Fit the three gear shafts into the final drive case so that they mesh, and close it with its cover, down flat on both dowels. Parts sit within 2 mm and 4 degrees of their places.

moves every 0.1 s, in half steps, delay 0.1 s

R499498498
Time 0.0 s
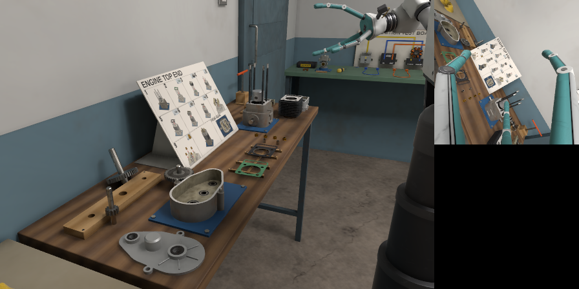C521 R582520539402519491485466593175t500404700i583548700m417548700e660540459

B504500500
B514500500
R494498499 B522500500
B520500501
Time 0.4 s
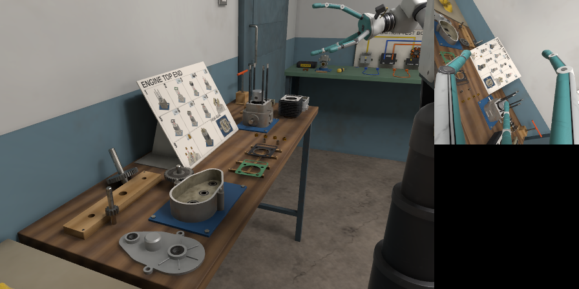C521 R580520540402518491485466593175t500404700i583548700m417548700e658540460

hold
hold
hold
hold
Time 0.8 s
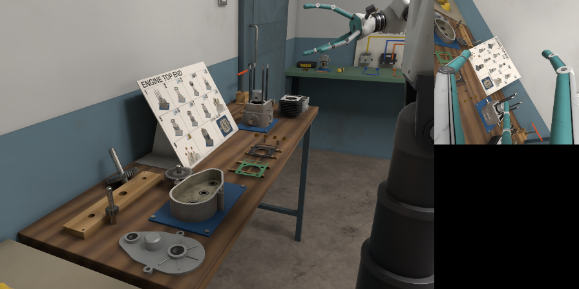C521 R575520542402518490484466593175t500404700i583548700m417548700e653540462

hold
hold
hold
R480508487502500496500t500504500i497498500m503498500
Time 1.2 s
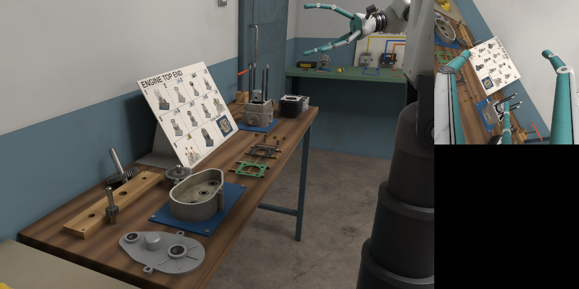C521 R575520542402519490484466593175t500404700i583548700m417548700e653540462

R456518476502500492500t500509500i492495500m508495500
R432532461503500486500t500512500i490494500m510494500
R417540451503500482500t500511500i490495500m510495500
R405544445505500478500t500511500i490495500m510495500
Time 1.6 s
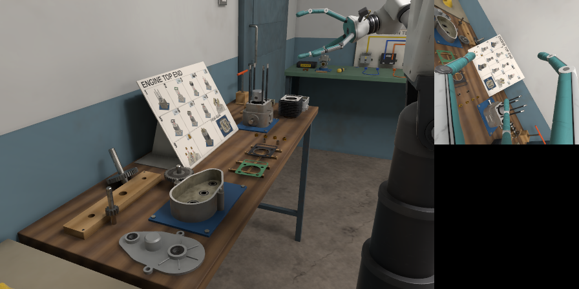C521 R567524537403524491482466592156t500416700i573542700m427542700e652541460

R397546440506498477500t500511500i491495500m509495500
R395544437506498477500t500511500i491494500m509494500
R396542434505498475500t500511500i491494500m509494500
R396540431507498474500t500511500i490494500m510494500
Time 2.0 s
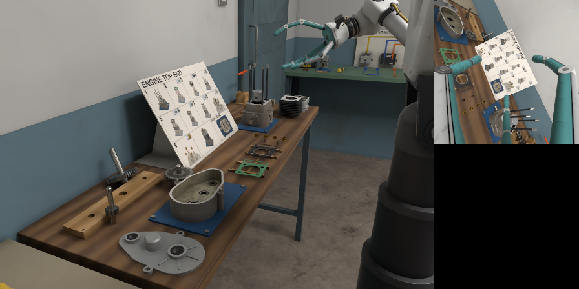C521 R549534527408538491477466591127t500431700i561535700m439535700e651543456

R398538430507498474500t500511500i490495500m510495500e481508515
R399536427510498475500t500511500i490495500m510495500e472510523
R401530428508498476500t500511500i490494500m510494500e468510532
R421522439508498478500t500511500i490494500m510494500e472504534
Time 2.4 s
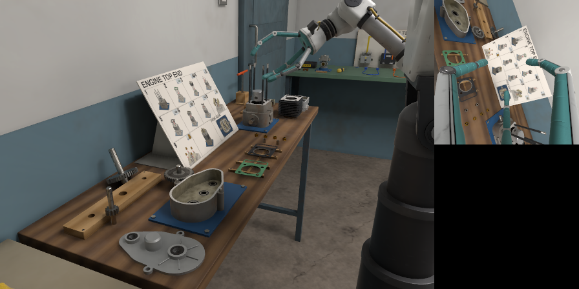C521 R531542514416553491470466589098t500446700i548528700m452528700e648545458

R442514454506498484500t500512500i490494500m510494500
R456510464504498488500t500512500i490494500m510494500
R462510470502498489500t500512500i489494500m511494500e455520512
R462510470505498490500t500505500i490494500m510494500e376568463
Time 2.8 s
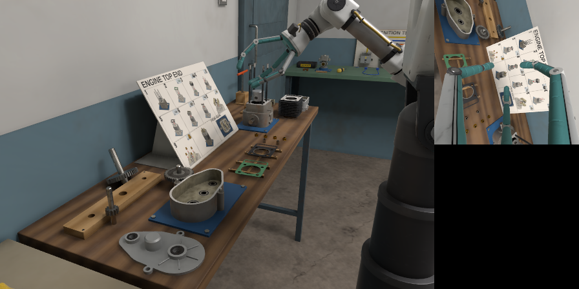C521 R520546506422562492465467588067t500461700i535520700m465520700e643546463

R461510468505498490500t500511498i487492497m513492497e285600410
R456508462504496488500t500502500i499499500m501499500e253586393
R454506458501496487500t500506499i493496499m507496499e300544422
R457504459503496486500t500499501i502502501m498502501e387514465
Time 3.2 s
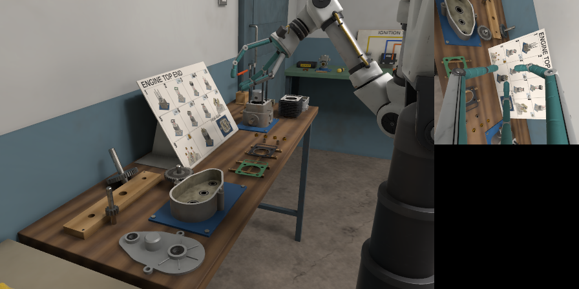C521 R513548501426567493462467586046t500470699i525514699m475514699e612560451

R461506461505498485500e464500507
R446506449507496481500i504502501e507490552
R424508430508494476500e517480593
R408508416509490470500e497466625
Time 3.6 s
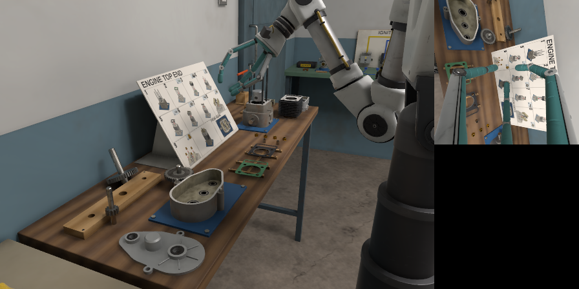C521 R504550492433574493456468584047t500470700i526515700m474515699e599561449

R401508409509488470500e464454640
R402504406509486470500e427440637
R401502405509486470500e396430626
R400500407510484467500e368418606
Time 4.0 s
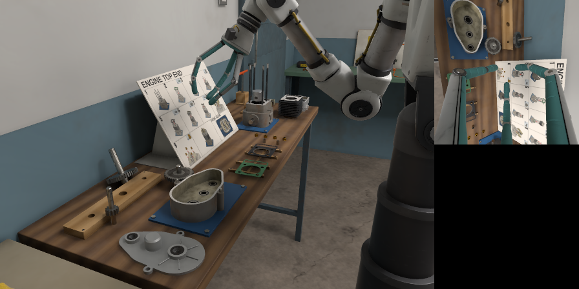C521 R488553477450586495445473579048t500470700i526515700m474515699e593553473

R397500409510482467500e352408583
R392500417510478467500e344398560
R387504428510476467500e345392540
R382514445508474469500e355386526
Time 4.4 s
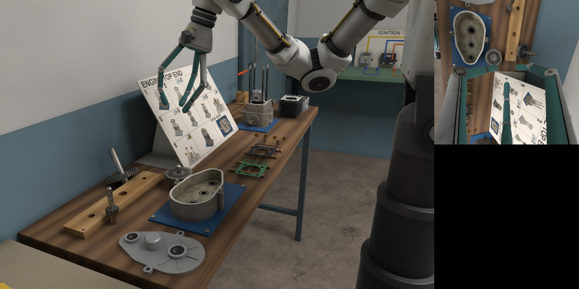C521 R470554462470595498431480570048t500470700i526515700m474515699e567538489

R379526466506472472500e371386514
R380538491503472479500e394408494
R386548511503474486500e412436471
R398556523500478493500e432462461
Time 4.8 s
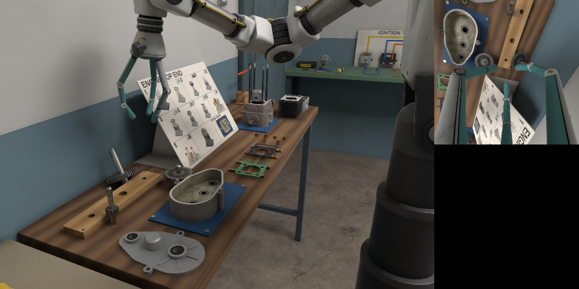C521 R450560458487599499418490557048t500470700i526515700m474515699e542518491

R409556528500482496500e441470457
R426552529499484498500
R440544524500488500500
R458532520501492502500
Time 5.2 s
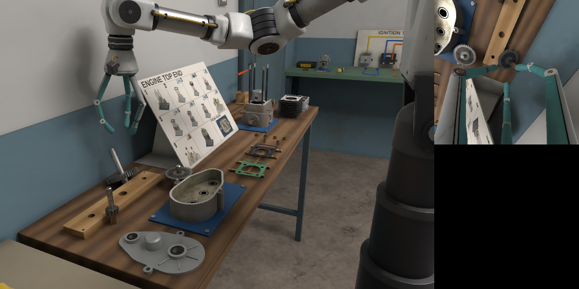C521 R434571464492600499412494548048t500470700i526515700m474515699e530511484

R471520514501494502500
R484510505
R496504500
hold
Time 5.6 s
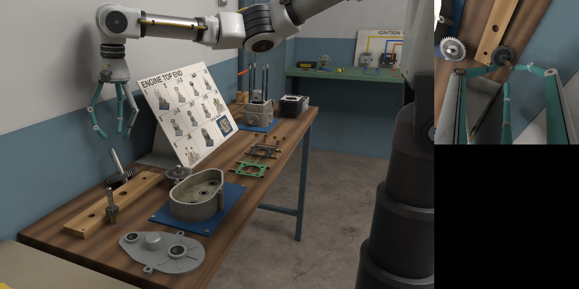C521 R429575467492600499411493545048t500470700i526515700m474515699e526509480

hold
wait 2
R501496494
R502494492
hold
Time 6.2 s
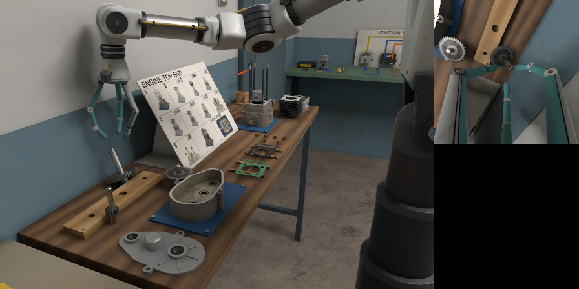C521 R429575467492600499411493545048t500470700i526515700m474515699e526509480

hold
hold
R499498498t500501500i499500500
R490504499498500501500t500503499i496498499m503498499
R483514499496500500500t500508498i491495498m508495498
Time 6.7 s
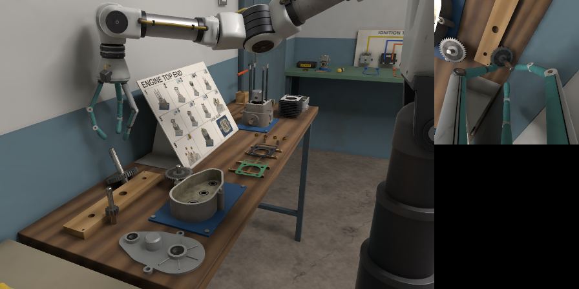C521 R429575466492600499411493545047t500470700i526515700m474515699e526509479

R483530496t500502500i498499500m501499500
R491542497497500499500t500499501i502501501
R497548495
R501548494t500502500i498499500m501499501
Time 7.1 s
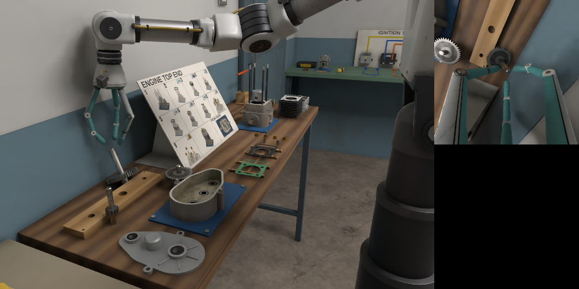C521 R426580466492600496411494545040t500474699i522513699m477513699e524509476

R501538494t500508500i492495500m507496501
R502526496t500512500i490494500m510494500
R502510496t500502500i499499500m502499500
Rt500505499i493496498m507496498
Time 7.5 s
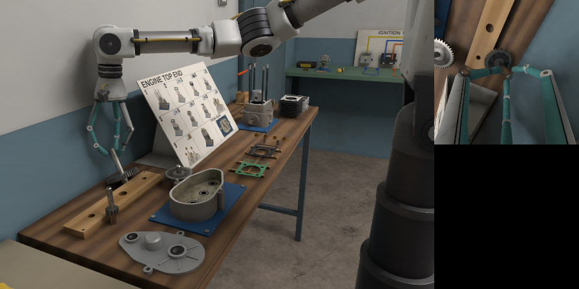C521 R426588466492600496411494545025t500481700i516509700m483510700e524511473

Rt500503500i498499500m502499500
Rt500504500i496498500m504498500
Rt500501499i498499499m503499499
Rt500504498i493496497m508495497
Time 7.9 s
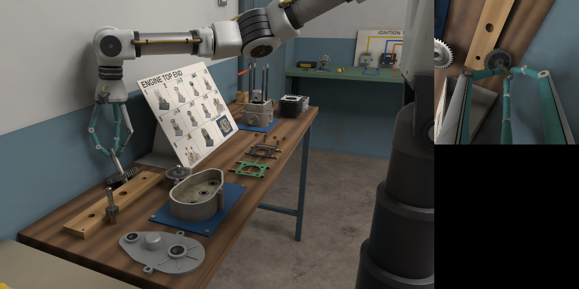C521 R426588466492600496411494545018t500486699i513507699m486508699e524512473

Rt500508497i488493495m513493495
hold
R502498499
Ri489496496
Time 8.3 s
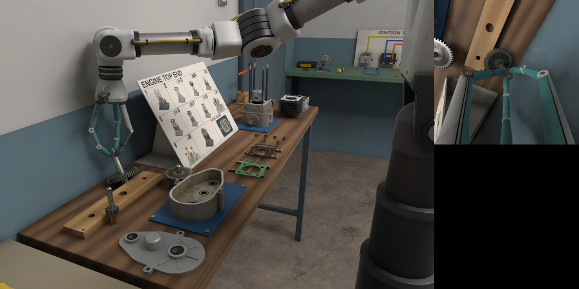C521 R426588466492600496411494545013t500489698i512505698m487506698e524512473

hold
hold
R511494491501500497500
R519492485502500496500
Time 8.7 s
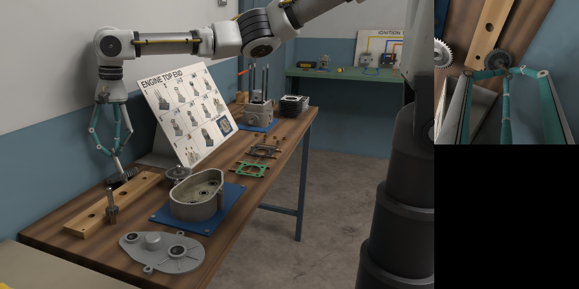C521 R426588466492600496411494545012t500489697i512505698m487506699e524512473

R525490479503500493500i488496496
R525492479505500492500
R525494479505500492500
R523496480505500492500i489497496m513495495
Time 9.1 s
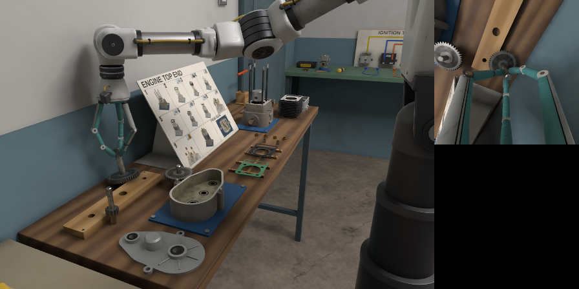C521 R430587463496600498411497545012t500490697i511505698m487506699e525513474

R518496484503500493500
R516498488t500502499i488497496
hold
hold
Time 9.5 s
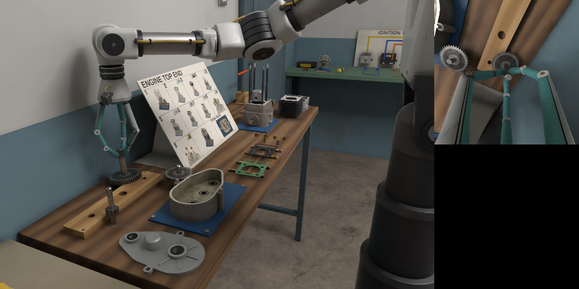C521 R433587461499600500411499545012t500491697i512505698m487507698e525513473

hold
hold
R504476495t500505498i484495494m516492493
R506448494t500513495i474489488m527486488e495480515
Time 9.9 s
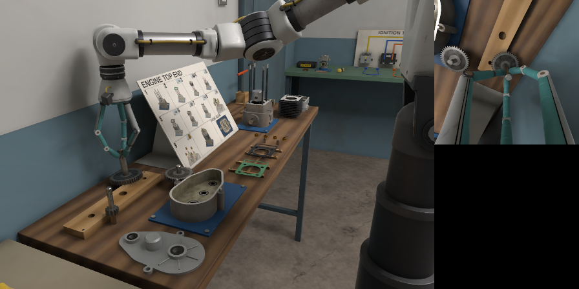C521 R433587461499600500411499545012t500491697i512505698m487507698e525514474

R514416489t500517493i468486485m532483484e500474529
R524392482i468487484m534485483
R547396465t500516494i475485487m527487487
R565412453e523494540
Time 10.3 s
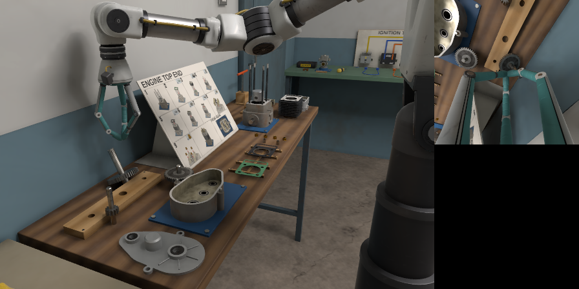C521 R436572459499600500411499545000t500497694i503504695m494502696e526511478

R567442450t500493506i504500504m498503504e523490543
R546468468t500493505i503500503m499502503
Rt500497503i500500502m502501502
Rt500503501i497499501m504499501
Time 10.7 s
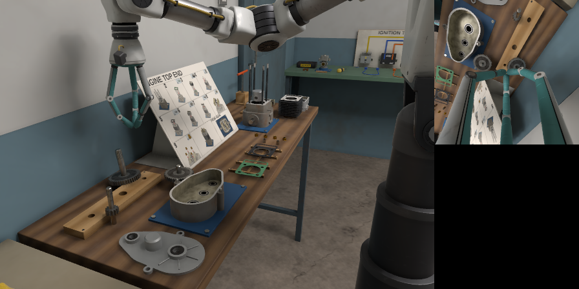C521 R446563452498600500411498545003t500492699i506503699m493503699e530509485

Ri497498500m504498500
R499494498500500500500t500495500i504502500m495503499
R493482504t500489499i509505499m490505499e492476510
R480474513t500485500i514508500m486508500e483458511
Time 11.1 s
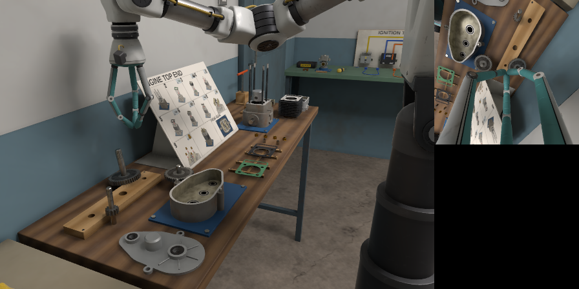C521 R446563452499600500411499545005t500490700i507504700m492504699e530509485

R460476526t500484500i515509500m485509500e474452500
R448490534t500487500i512507500m488507500
R445510533m493504500
R452532529502500499500
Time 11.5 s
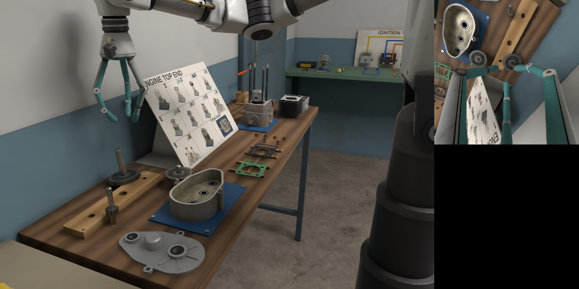C521 R438560457499600500411500545045t500471700i525514699m475514700e526502485

R465554520
R478568514
R490566506
R497554502
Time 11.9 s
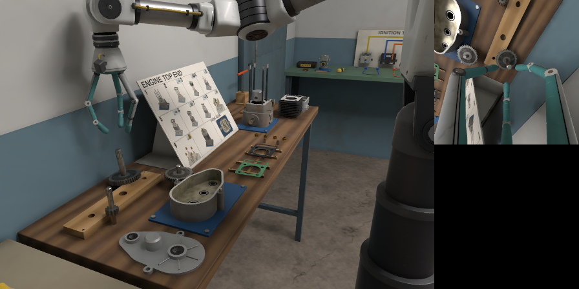C521 R432570461500600500411500545048t500469700i526515699m474515700e522502480

R501534497
R503520498
hold
hold
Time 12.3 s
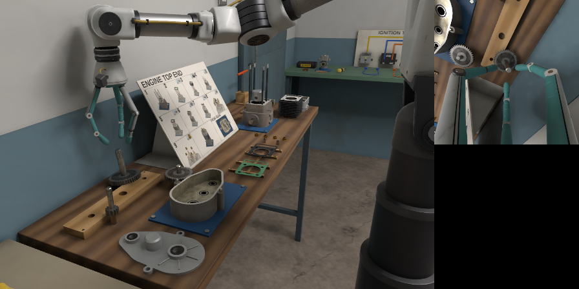C521 R432577461500600500411500545048t500469700i526515699m474515700e523505478

hold
R497508499t500504500i497498500m504498500
R494518499t500505500i496498500m505497500
R493532497t500505500i496498500
R496538498t500504499i495497499m505497499
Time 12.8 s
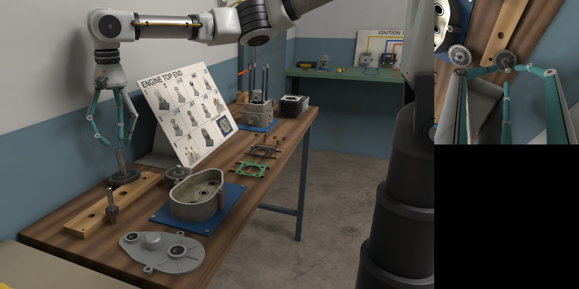C521 R431578462500600500411500545041t500473700i524514699m477513700e522505477

R501540497t500512496i485491495m515491495
R503534498t500504500i497498500m503498500
R502524496t500506502i499500502m501499502
R502514496t500496502i502501502m499501502
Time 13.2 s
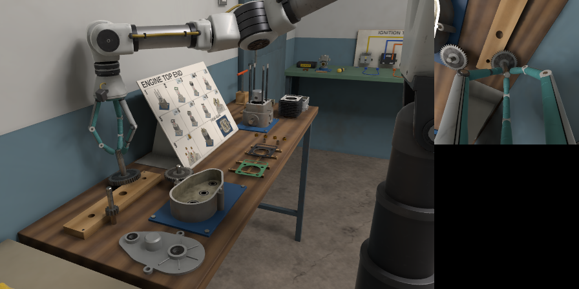C521 R431586462500600500411500545019t500483697i513508697m487507697e522508474

R502506496t500508497i487492496m514492495
Rt500503500i499499500m502499500
Rt500502501i499500501m498501501
Rt500500501i496498499m505498499
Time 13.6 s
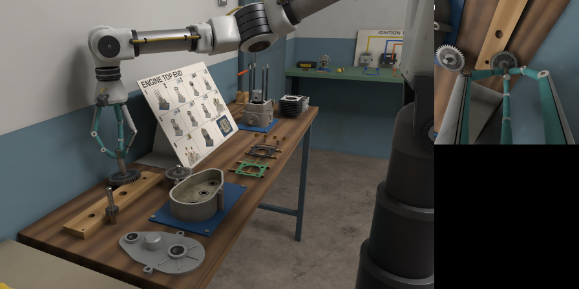C521 R431588462500600500411500545014t500486698i512506698m488507698e522508474

Rt500511495i483491493m518490492
R502494499t500515494i480489492m522487491
R502476496t500519492i473485487m529483486
R506454494t500514495i478487491m524486490e500482519
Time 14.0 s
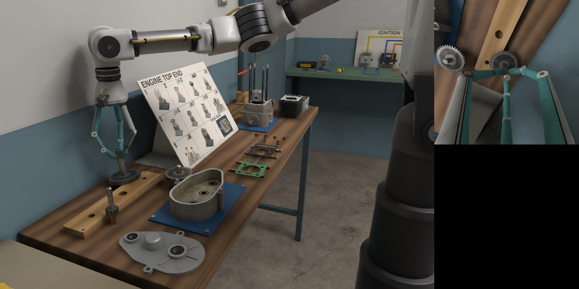C521 R431588461500600500411500545011t500488697i510505698m489507699e522509474

R516428488t500516494i477487489m525486488
R530410481t500519493i473486487m528484486
R551414465t500521492i470484485m532482484
R569426451499500503500t500522491i469484484m533481483
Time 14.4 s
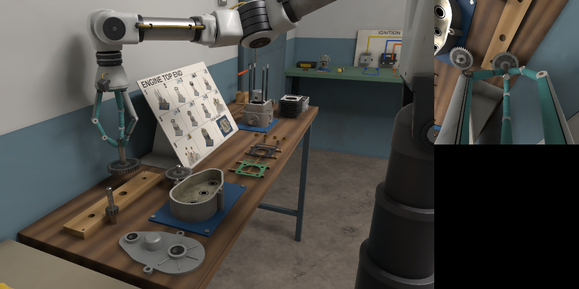C521 R434577459499600501411499545011t500488698i510505698m489506699e524506479

R585448440
R594462435502500503500i469484484
R598476430e544528528
R598484427501500502500e538512533
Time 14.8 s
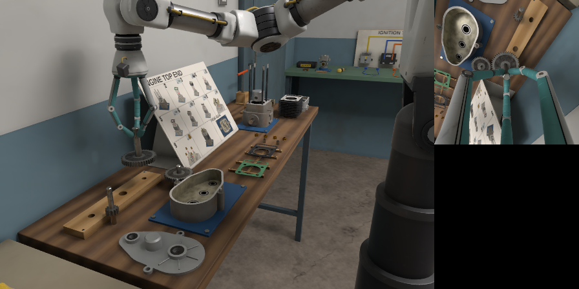C521 R449568449497600501411496545010t500488697i509505698m489506699e532510487

R598490427501500502500e534502535
R599494429501500502500e528490537
R599500429501498502500e524490530
R594502432e523502521
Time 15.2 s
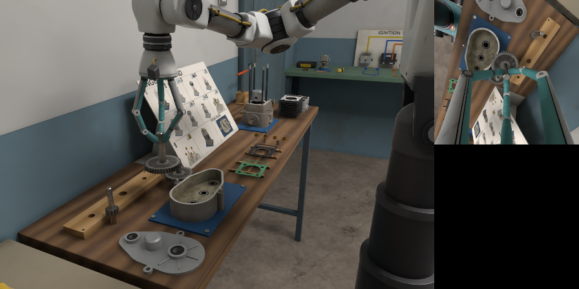C521 R466568437494600502411494545010t500488697i509505698m489506699e538512493

R584510439501500502500e522516508
R571518447e519524500
R552526462e518524498
R531530475500500500500e516522499
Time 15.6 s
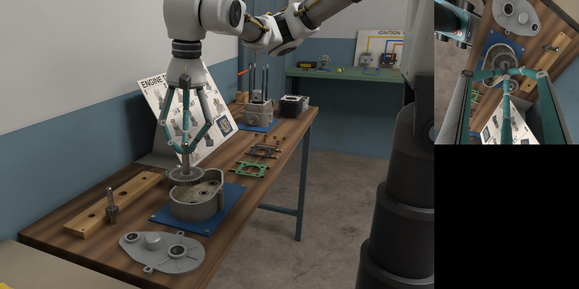C521 R481571426493600503411492544010t500488697i509505698m489506699e542514494

R517524486i468484483e512514500
R507516493e508508502
Re507502503
hold
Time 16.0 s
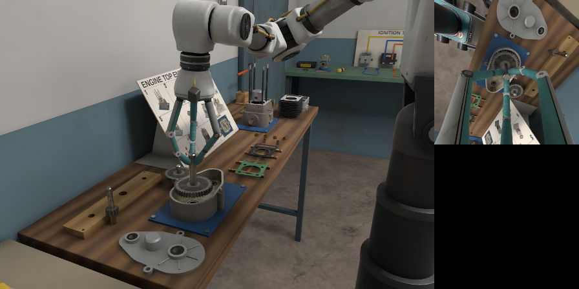C521 R484576424493600503411492544010t500488697i509505698m489506699e544517494

hold
R501494497
hold
hold
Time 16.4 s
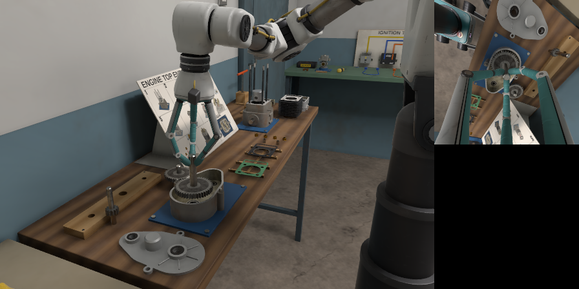C521 R484576424493600503411492544010t500488697i509505698m489506699e544517494

hold
R501494497
R498498501
R497502502t500521492i467485483m533480482
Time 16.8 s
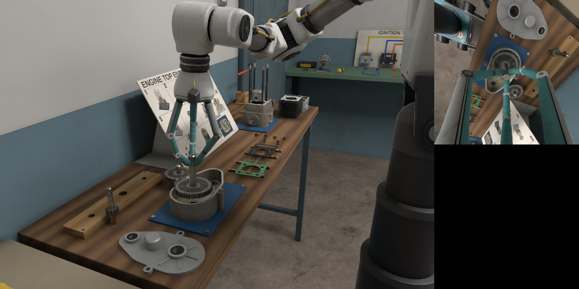C521 R483576424493600503411492544010t500488697i509505698m489506699e544517493

R498504504
R499506503
R500506500
R501506497
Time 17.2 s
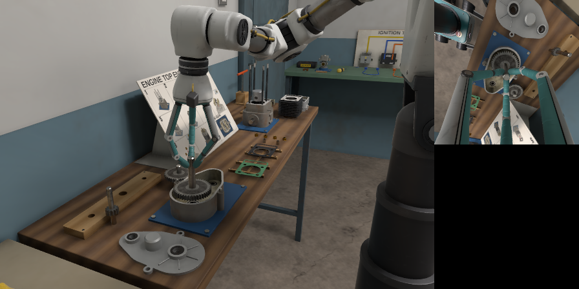C521 R483578425493600503411493544010t500488698i509505698m488506699e545518494

R502506496
R502506496
R502506496
R501506497i468484483m535482482
